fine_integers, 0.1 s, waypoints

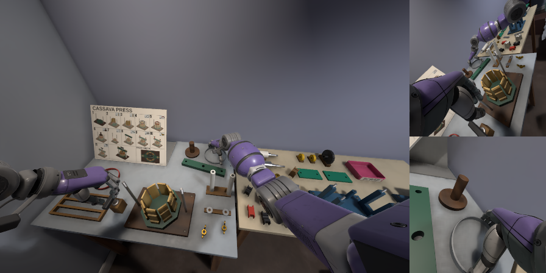R 632 -241 8, 0 0 -100, 99 11 0, 96, tips 15 -20 118, 21 119 115, 4 119 117, -12 116 117. L 410 200 202, 0 0 -100, -50 87 0, 17, tips 15 -31 125, 24 -63 126, 6 -63 125, -10 -40 66. Base. Camera 139 -25 606, 73 -22 -65, -29 -96 0
63173,-24065,779,20995,23342,8,9600,1510,-1988,11755,2118,11870,11531,389,11874,11691,-1229,11568,11673,41002,20037,20198,8146,-30336,40,1715,1512,-3093,12498,2380,-6281,12564,618,-6335,12541,-1007,-4000,6564,0,0,0

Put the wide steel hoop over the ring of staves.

63157,-24060,752,21153,23238,7,9600,1508,-1403,12061,2019,11355,11833,381,11518,11906,-1224,11363,11790,41021,19945,20200,8192,-30350,29,1719,1503,-3105,12498,2378,-6339,12564,616,-6387,12541,-1011,-4082,6500,2,-29,-1
